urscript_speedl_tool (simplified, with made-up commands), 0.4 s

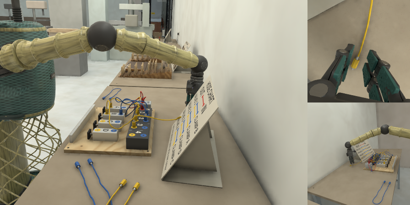R 212 447 1192, -5 100 -4, -64 0 77, 30. Base. Camera 501, 1 33 94, 100 -3 0

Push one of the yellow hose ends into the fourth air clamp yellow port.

speedl(in_tool([0.000, 0.001, 0.067, -0.01, 0.00, 0.06]), a=5)
rq_move(187)
set_base([0.000, 0.000, 0.000])
